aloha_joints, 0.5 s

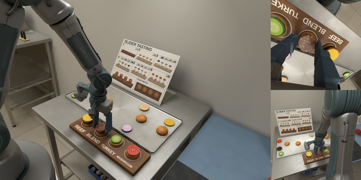R joints 44 20 133 11 30 -33, 313 -244 58, 3 10 -99, 35 93 10, 52. Torso joints 205. Base. Camera -321 -434 648, 85 4 -52, 8 -99 6
[0.772, 0.343, 2.319, 0.184, 0.528, -0.569, 0.58, 0.205, 0.000, 0.000, 0.000]

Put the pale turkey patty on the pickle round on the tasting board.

[0.769, 0.346, 2.317, 0.185, 0.533, -0.567, 0.74, 0.205, 0.000, 0.000, 0.000]
